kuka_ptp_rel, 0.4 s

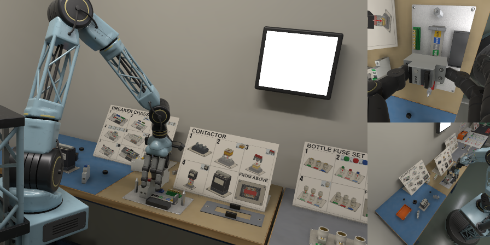R joints -43 18 -53 129 43 33 115, 593 -10 127, 24 9 -97, -90 -36 -26, 59, tips 0 -44 175, 30 94 176, 0 39 178, -30 95 177. Torso joints 489. Base. Camera -426 -976 680, 74 63 -23, 66 -74 11

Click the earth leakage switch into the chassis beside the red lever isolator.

PTP_REL {A1 1.63, A2 1.35, A3 2.78, A4 1.49, A5 4.11, A6 -2.18, A7 -2.13}
GRIP(44.1)
